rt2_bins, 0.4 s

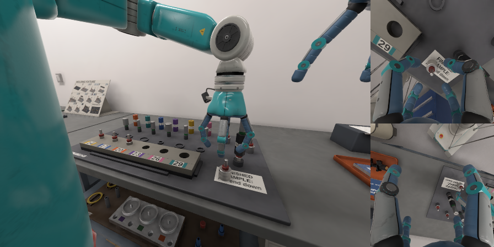R 417 45 1094, 0 0 -100, 0 100 0, 126, tips 0 -73 123, 72 0 123, 0 72 123, -72 0 123. L 379 218 941, 0 -1 -100, 89 46 -1, 57, tips 0 35 123, 35 0 123, 0 -35 123, -35 0 123. Base. Head 50 18. Camera 137 71 1080, 61 73 -30, 77 -64 0

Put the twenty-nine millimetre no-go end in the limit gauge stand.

0 128 128 128 128 128 128 0 128 128 128 128 128 128 128 128 128 128 128 128 125 117 125 130 130 159 140 128 128 128 128 128 128 128 128 128 128 128 128 128 128 128 128 128
